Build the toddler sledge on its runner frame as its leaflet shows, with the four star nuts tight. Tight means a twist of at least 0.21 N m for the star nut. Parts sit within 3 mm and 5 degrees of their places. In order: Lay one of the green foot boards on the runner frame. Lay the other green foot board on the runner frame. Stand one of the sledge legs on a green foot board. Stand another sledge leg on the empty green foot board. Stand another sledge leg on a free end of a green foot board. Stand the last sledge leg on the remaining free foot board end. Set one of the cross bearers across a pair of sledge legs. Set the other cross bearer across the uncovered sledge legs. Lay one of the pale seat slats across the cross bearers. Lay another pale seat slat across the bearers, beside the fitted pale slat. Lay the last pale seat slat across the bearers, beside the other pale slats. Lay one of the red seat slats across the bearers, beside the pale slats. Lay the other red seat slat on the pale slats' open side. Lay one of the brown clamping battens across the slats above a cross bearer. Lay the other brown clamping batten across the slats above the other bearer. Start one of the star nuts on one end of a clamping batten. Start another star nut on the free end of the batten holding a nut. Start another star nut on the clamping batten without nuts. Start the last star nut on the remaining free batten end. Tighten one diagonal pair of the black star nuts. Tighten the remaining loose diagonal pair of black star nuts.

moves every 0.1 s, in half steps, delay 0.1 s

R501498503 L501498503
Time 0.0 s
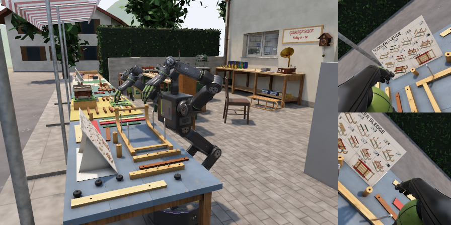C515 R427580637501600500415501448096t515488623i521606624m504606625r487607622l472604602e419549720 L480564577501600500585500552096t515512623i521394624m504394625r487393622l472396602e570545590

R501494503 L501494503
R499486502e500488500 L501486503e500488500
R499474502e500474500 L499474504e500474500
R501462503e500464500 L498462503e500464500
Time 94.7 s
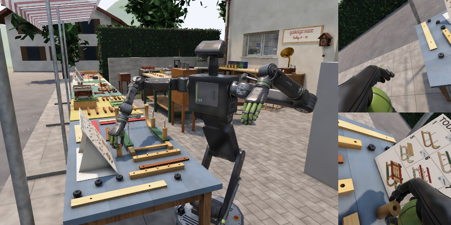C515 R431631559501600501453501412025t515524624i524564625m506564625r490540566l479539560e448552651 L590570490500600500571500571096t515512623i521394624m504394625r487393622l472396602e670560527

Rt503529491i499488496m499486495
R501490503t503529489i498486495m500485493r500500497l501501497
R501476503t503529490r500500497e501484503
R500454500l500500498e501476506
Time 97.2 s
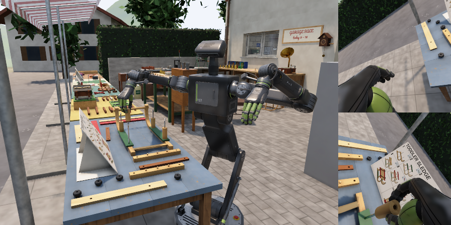C515 R440585587500600501453501412022t515527624i524564625m508564625r490543556l478542551e456544685 L590570490500600500571500571096t515512623i521394624m504394625r487393622l472396602e670560527

R502514501501500503500
R502522501
R501532503t506539482
R501546503
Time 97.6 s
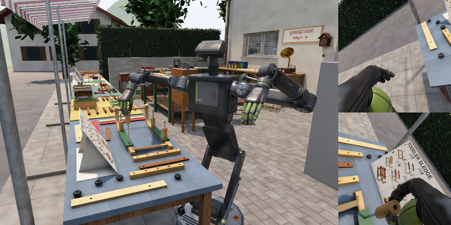C515 R440589587497600502453500412022t515527624i524564625m508564625r490543556l478542551e456545684 L590570490500600500571500571096t515512623i521394624m504394625r487393622l472396602e670560527

R501558503
R502564501
R502566501
R501566503e498504496
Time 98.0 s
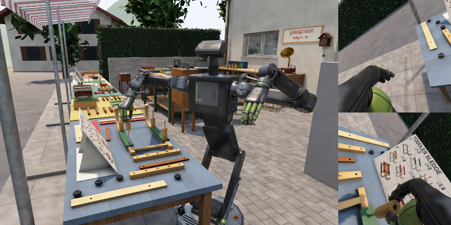C515 R440602587498600502453501412022t515527624i524564625m508564625r490543556l478542551e456548684 L590570490500600500571500571096t515512623i521394624m504394625r487393622l472396602e670560527

R499564502
R500560500
R502556501
R501540503
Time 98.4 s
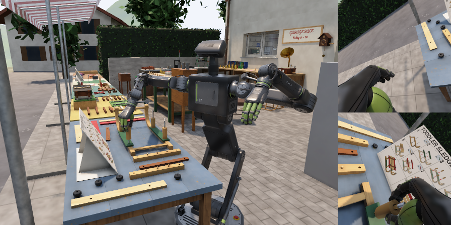C515 R440616587498600502453501412022t515527624i524564625m508564625r490543556l478542551e455549682 L590570490500600500571500571096t515512623i521394624m504394625r487393622l472396602e670560527

R501526503
R501512503
hold
hold
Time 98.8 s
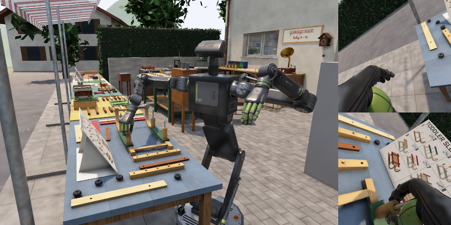C515 R440622587498600501453500412022t515527624i524564625m508563625r490543556l478542551e454550681 L590570490500600500571500571096t515512623i521394624m504394625r487393622l472396602e670560527

hold
Rt504531488i497486495m498483492
Rt501511498i499495499m499494498
Rt500499500i500501500m500501500
Rt500497500i500503500m501503500
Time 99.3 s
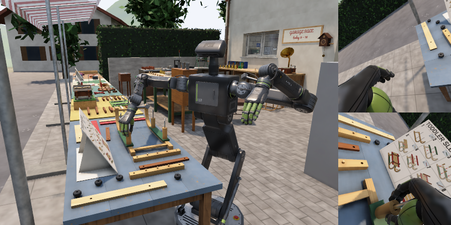C515 R440622587497600501453500412024t515526624i525564625m507564625r490543556l478542551e454550681 L590570490500600500571500571096t515512623i521394624m504394625r487393622l472396602e670560527

Rt500496500i500505500m501505500
Rt500492500i500511500m500511500r500498504l501498502
R502498501t500494500i499508500m499509500r500499503l500499503
Rt500497500i499504500r500498507l501498506
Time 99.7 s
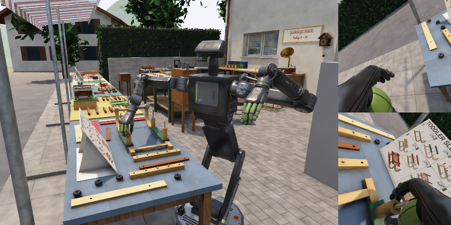C515 R440623587498600502453500412039t515519624i525573625m508572625r490542558l478541552e454551681 L590570490500600500571500571096t515512623i521394624m504394625r487393622l472396602e670560527

R502494501m499501500r500500504
R502482501t500501500r500500504l500500502
R501464503r500500502l500500502
R501436503r500500502
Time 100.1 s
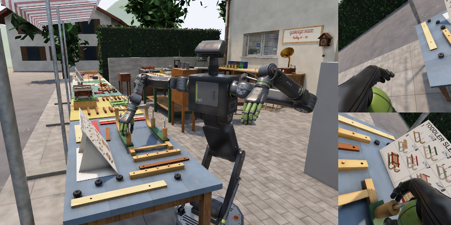C515 R440621587498600502453500412042t515518624i524575625m507575625r490541563l478540557e454550681 L590570490500600500571500571096t515512623i521394624m504394625r487393622l472396602e670560527

R501414503l501499502
R503404502r500499501
R504410501r500499501l500500501
R506434499500498500500r500499501
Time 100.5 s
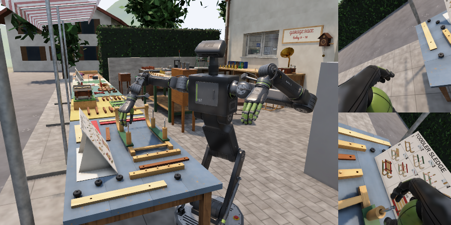C515 R440603587497600501453500412041t515519624i524575625m506575625r490541565l479539559e456548684 L590570490500600500571500571096t515512623i521394624m504394625r487393622l472396602e670560527

R511460495500494500500e500482493
R526480486501486498500
R543492475500478500500
R556498465498470499500
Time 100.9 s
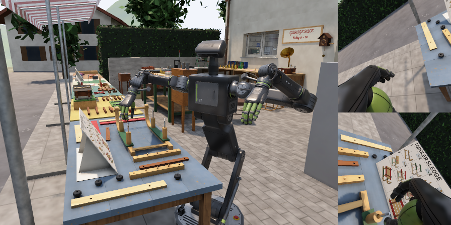C515 R444595585498600502459500409041t515519624i524575625m506575625r490540566l478539560e456545684 L590570490500600500571500571096t515512623i521394624m504394625r487393622l472396602e670560527

R565498459498464499500
R568500458498462499500
R570500460498464499500
R570498460499464497500
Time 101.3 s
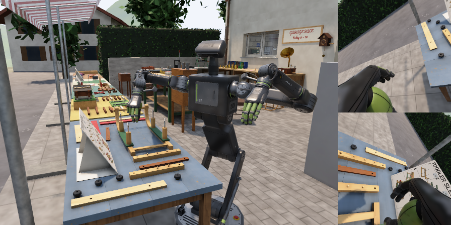C515 R457596576498600500485500401041t515519624i524575625m506575625r490540566l478539560e453543677 L590570490500600500571500571096t515512623i521394624m504394625r487393622l472396602e670560527

R568500458499462497500e490480450
R568510458498462499500
R568520458498464499500
R567540460499464497500
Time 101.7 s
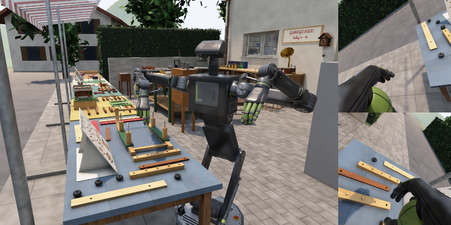C515 R472597566499600500513500401041t515519624i524575625m506575625r490540566l478539560e451539665 L590570490500600500571500571096t515512623i521394624m504394625r487393622l472396602e670560527

R560560463499466497500
R549580470499474497500e493524438
R535592480498480499500e495528449
R521596490498488499500
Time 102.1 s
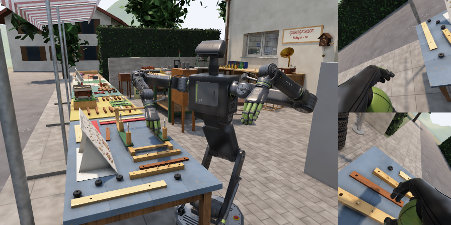C515 R485612558501600500535500406041t515519624i524575625m506575625r490540566l478539560e449542651 L590570490500600500571500571096t515512623i521394624m504394625r487393622l472396602e670560527

R511592498498494499500
R503570502
R499544504
R498520503
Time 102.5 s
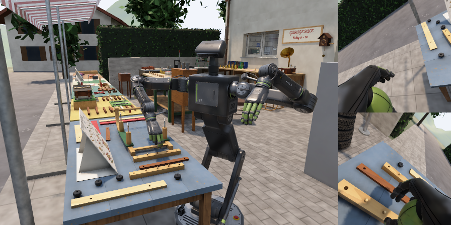C515 R487629557502600500539499408041t515519624i524575625m506575625r490540566l478539560e449550644 L590570490500600500571500571096t515512623i521394624m504394625r487393622l472396602e670560527

hold
hold
hold
R499512502499500502500
R499526502
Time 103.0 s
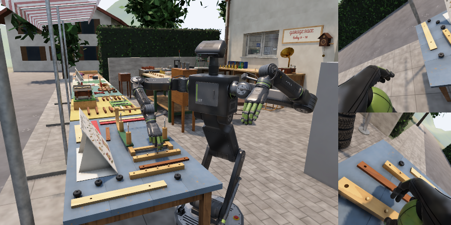C515 R487631557502600499539499408041t515519624i524575625m506575625r490540566l478539560e449552644 L590570490500600500571500571096t515512623i521394624m504394625r487393622l472396602e670560527

R499542502e503516485
R499548502
R499540502499500502500
R499528502
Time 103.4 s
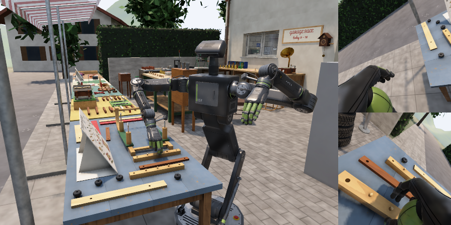C515 R487639557501600499539499408041t515519624i524575625m506575625r490540566l478539560e449556641 L590570490500600500570500571096t515512623i521394624m504394625r487393622l472396602e670560527

R501514503
hold
hold
hold
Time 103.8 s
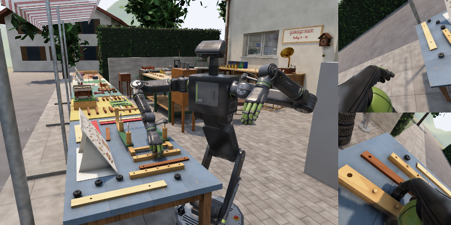C515 R487643557501600499539499408041t515519624i524575625m506575625r490540566l478539560e449558640 L590570490500600500571500571096t515512623i521394624m504394625r487393622l472396602e670560527

Rt500505500i500496500m500495500
hold
Rt500505500i500496500m500495500
Rt500504500i500496500m500495500
Rt500504500i500496500m500495500
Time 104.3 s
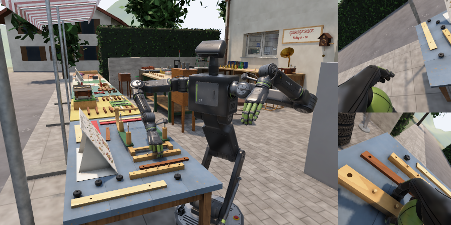C515 R487643557501600499539499408032t515523624i524571625m506570625r490540566l478539560e449558640 L590570490500600500571500571096t515512623i521394624m504394625r487393622l472396602e670560527

Rt500499500i500496500m500499500
Rt500505499i500499500m500497499
Rt501517496i499494499m499493497r500501498l501500498
Rt502527491i499490497m499488495r500500497
Rt503528490i498488496m499487494r500500497l501500497
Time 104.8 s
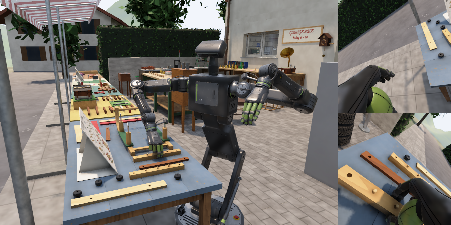C515 R487643557500600499539499408028t515526624i524568625m506568625r490541565l479539559e449558640 L590570490500600500571500571096t515512623i521394624m504394625r487393622l472396602e670560527

R499490502t503528490i498486496m500485494r500500497
R500476500r500500497l501500497
R502454501t502527491r500500497
R502430504m499485495r500500497l500500498
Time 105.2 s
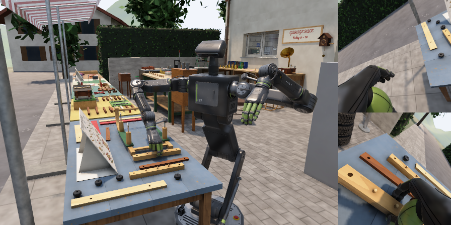C515 R486640557501600499539499408026t515527624i523568625m507568625r490540561l479539555e449557641 L590570490500600500571500571096t515512623i521394624m504394625r487393622l472396602e670560527

R500412507r500501497l500500498e500454519
R497402512e500450529
R493400522r500501498l500501498e501454542
R488404533e503464550
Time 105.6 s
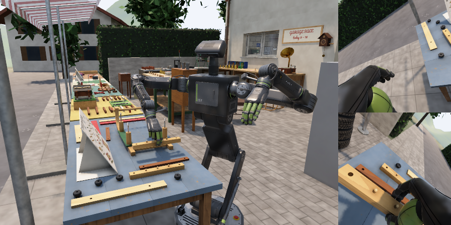C515 R486622559500600498539498408026t515526624i523568625m506567625r491541558l479539553e449548646 L590570490500600500571500571096t515512623i521394624m504394625r487393622l472396602e670560527

R483410544e504474563
R477418557501502498500r499501499l500501499e508480575
R471430570
R464444580
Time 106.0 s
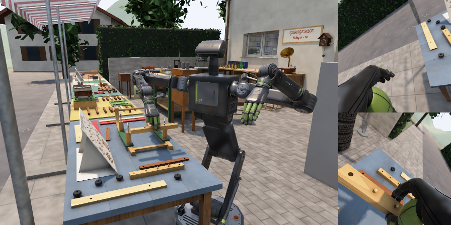C515 R482603568500600499538499407026t515526624i523568625m506567625r490542557l479541551e450542660 L590570490500600500571500571096t515512623i521394624m504394625r487393622l472396602e669560527

R462460587r500501499l500501500
R460472591
R462482587500502500500
R466492581
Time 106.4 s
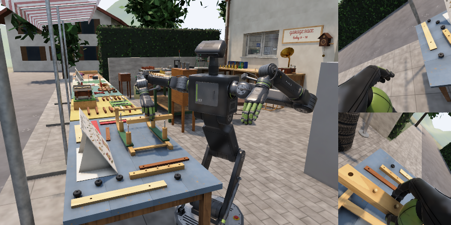C515 R473595587500600498538498407026t515526624i523568625m506567625r490543556l478542551e455546681 L590570490500600500571500571096t515512623i521394624m504394625r487393622l472396602e670560527

R473500563
R484506539
R490508519
hold
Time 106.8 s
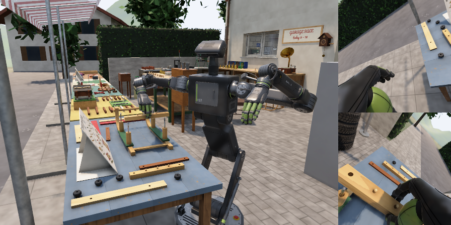C515 R469596598500600498537498407026t515526624i523568625m506567625r490543556l478542551e461552695 L590570490500600500571500571096t515512623i521394624m504394625r487393622l472396602e670560527

hold
R502498501502500501500
hold
hold
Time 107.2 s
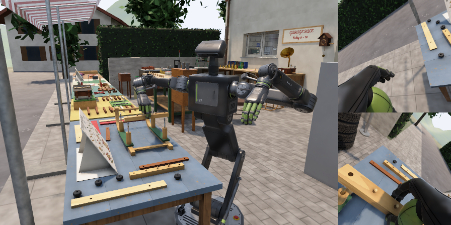C515 R468596598500600499537499407026t515526624i523568625m506567625r490543556l478542551e461552695 L590570490500600500571500571096t515512623i521394624m504394625r487393622l472396602e670560527

R501504503499498502500
R501512503
R501512503499498502500
R501508503
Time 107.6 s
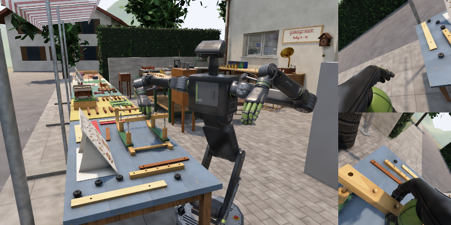C515 R468598599499600499538499407026t515526624i523568625m506567625r490543556l478542551e462553695 L590570490500600500571500571096t515512623i521394624m504394625r487393622l472396602e670560527

R502504501
R502504501
R502504501
R500504500
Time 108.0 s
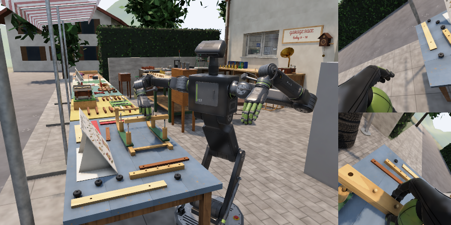C515 R468600599499600498538499408026t515526624i523568625m506567625r490543556l478542551e462553695 L590570490500600500571500571096t515512623i521394624m504394625r487393622l472396602e670560527

R500502500
hold
R501498503
Rt501527490
hold
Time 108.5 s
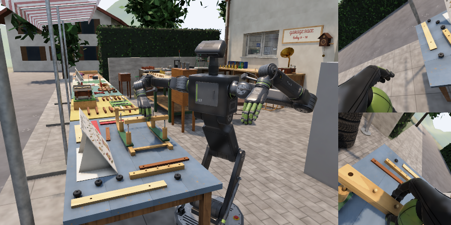C515 R468601598499600498538499408026t515526624i523568625m506567625r490543556l478542551e462553695 L590570490500600500571500571096t515512623i521394624m504394625r487393622l472396602e670560527

hold
R502508501
R502520501
R502534501
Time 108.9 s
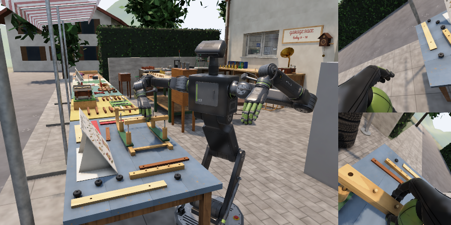C515 R468602598499600498538499408026t515526624i523568625m506567626r490543556l478542551e462553695 L590570490500600500571500571096t515512623i521394624m504394625r487393622l472396602e670560527

R501544503
R501546503
R499542502
R500530500
